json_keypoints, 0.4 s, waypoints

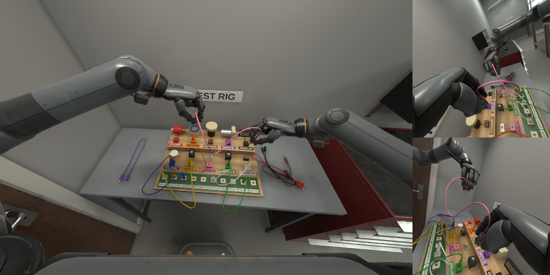R 470 -187 238, -7 57 -82, 62 67 41, 2, tips 17 38 123, 24 55 124, 6 58 125, -14 43 56. L 486 35 333, -8 -28 -96, -34 91 -24, 3, tips 17 -35 123, 24 -56 125, 6 -54 125, -14 -43 56. Base. Head 0 49. Camera 128 0 641, 66 0 -75, 0 -100 0
{"right": {"points": [478.4, -255.1, 336.4, 463.6, -194.4, 233.3, 477.2, -179.8, 242.3], "thumb": [17.3, 38.1, 122.7], "index": [24.2, 55.3, 123.9], "middle": [5.6, 57.7, 124.5], "ring": [-13.6, 42.8, 56.2]}, "left": {"points": [495.9, 69.0, 447.7, 482.3, 45.5, 330.2, 490.3, 24.5, 335.8], "thumb": [17.4, -35.4, 123.2], "index": [24.3, -56.1, 125.0], "middle": [5.6, -53.9, 125.1], "ring": [-13.6, -42.9, 56.0]}, "base": [0.0, 0.0, 0.000], "head": [0.000, 0.848]}

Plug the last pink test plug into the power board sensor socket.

{"right": {"points": [463.1, -272.0, 317.8, 447.3, -237.8, 203.4, 459.8, -222.8, 207.9], "thumb": [18.3, 54.0, 116.7], "index": [23.3, 48.3, 121.9], "middle": [5.6, 48.7, 120.5], "ring": [-13.5, 42.9, 56.1]}, "left": {"points": [502.4, 32.1, 352.9, 484.3, 14.2, 235.3, 493.3, -3.4, 238.3], "thumb": [19.4, -57.4, 114.2], "index": [23.3, -44.1, 119.0], "middle": [5.6, -41.9, 118.1], "ring": [-13.4, -42.4, 56.4]}}
